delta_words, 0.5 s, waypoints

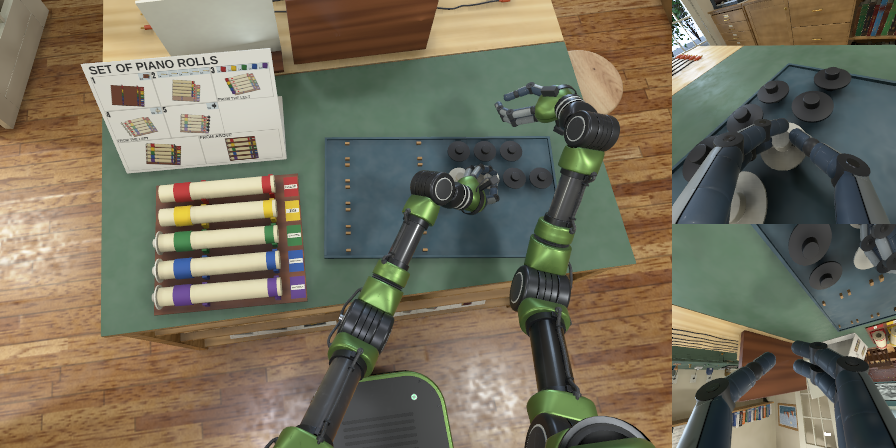R 393 1012 610, -63 65 41, -55 0 -84, 17, tips 0 -18 145, 12 17 147, -12 17 146. L 383 1147 479, 61 51 61, 54 29 -79, 8, tips 0 14 144, 12 -4 145, -12 -18 147. Base. Camera 1194, 0 95 30, 100 0 0

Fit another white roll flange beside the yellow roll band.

R right 1 close 1t500500500i500500499m500500500 L left 9 up 58 away 4 tipnear 1 close 8t500497499i500500500m500508497 B500500500
